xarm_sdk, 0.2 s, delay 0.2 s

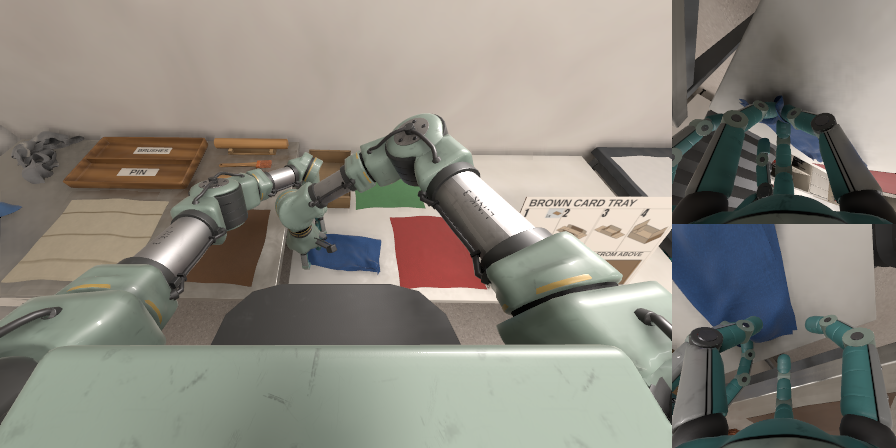R 402 88 854, 2 -2 -100, -54 84 -3, 56, tips 0 -36 147, 31 18 147, -31 18 147. L 474 71 825, -47 -4 -88, 85 -29 -44, 5, tips 0 4 147, 11 -8 147, -12 -8 147. Base. Head 0 57. Camera 98 1 1495, 54 0 -84, 0 -100 0
right.set_servo_cartesian([402.5, 88.3, 853.6, -178.5, 0.4, -147.5])
right.set_gripper_position(335)
right.move_thumb(0.0, -35.9, 146.8)
right.move_index(31.0, 17.8, 146.6)
right.move_middle(-31.4, 18.2, 146.6)
left.set_servo_cartesian([473.6, 70.7, 824.6, -153.4, 9.9, 76.1])
left.set_gripper_position(32)
left.move_thumb(0.0, 4.1, 147.0)
left.move_index(10.8, -7.8, 147.2)
left.move_middle(-12.4, -7.9, 146.5)
base.move(0.0, 0.0, 0.0)
head.move(-0.1, 56.9)

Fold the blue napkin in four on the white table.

right.set_servo_cartesian([405.8, 90.1, 833.9, -178.4, 0.6, -147.6])
right.set_gripper_position(337)
right.move_thumb(0.0, -36.0, 146.8)
right.move_index(31.6, 17.8, 146.5)
right.move_middle(-31.5, 18.3, 146.6)
left.set_servo_cartesian([473.9, 71.0, 824.7, -153.4, 9.9, 76.2])
left.set_gripper_position(0)
left.move_thumb(0.0, -10.8, 138.6)
left.move_index(-7.6, 4.4, 135.6)
left.move_middle(4.9, 2.8, 136.0)
base.move(-0.1, 0.0, 0.0)
